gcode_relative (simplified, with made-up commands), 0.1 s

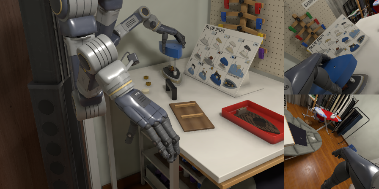R 302 -420 1040, 0 0 -100, 94 -34 0, 96, tips 15 -12 123, 21 106 124, 4 106 125, -13 107 122, -28 104 102. L 288 553 989, 21 7 -98, -92 -31 -22, 88, tips 15 6 125, 21 -95 125, 4 -99 125, -12 -102 121, -28 -93 108. Base. Camera 394 -1030 1441, -16 90 -41, 99 16 -4

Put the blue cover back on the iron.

T2 G91 G1 X0.3 Y-0.6 Z-2.6 A0.1 B0.3 C-0.2 S72.6
T2 M100 (ring) 0.0 1.2 0.4
